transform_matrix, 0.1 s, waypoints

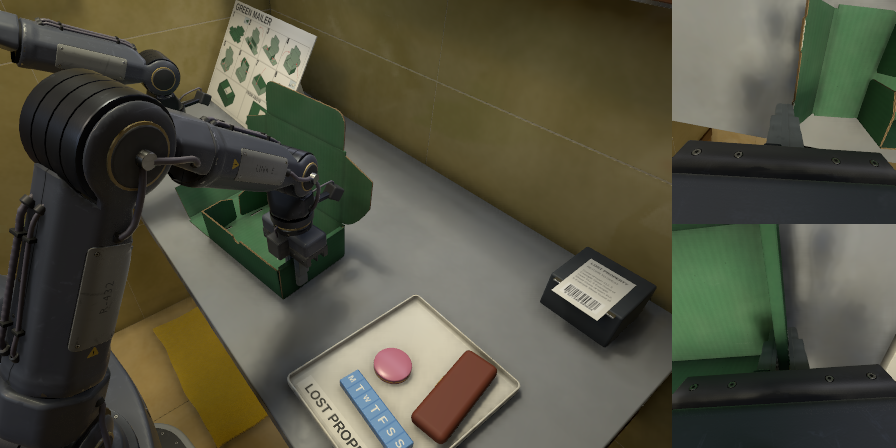R 477 -123 31, 0 0 -100, -1 -100 0, 9. L 476 240 78, -1 1 -100, -1 -100 -1, 0. Base. Camera 131 -570 623, 54 54 -65, 70 -71 -1
right matrix: 1.000 -0.006 0.002 0.477 -0.006 -1.000 0.003 -0.123 0.002 -0.003 -1.000 0.031; gripper: 0.009
left matrix: 1.000 -0.007 -0.006 0.476 -0.007 -1.000 0.008 0.240 -0.006 -0.008 -1.000 0.078; gripper: 0.000
base: 0.000 0.000 0.000

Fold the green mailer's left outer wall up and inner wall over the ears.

right matrix: 1.000 -0.001 0.003 0.476 -0.001 -1.000 0.002 -0.124 0.003 -0.002 -1.000 0.023; gripper: 0.004
left matrix: 1.000 -0.002 0.001 0.477 -0.002 -1.000 -0.001 0.279 0.001 0.001 -1.000 0.042
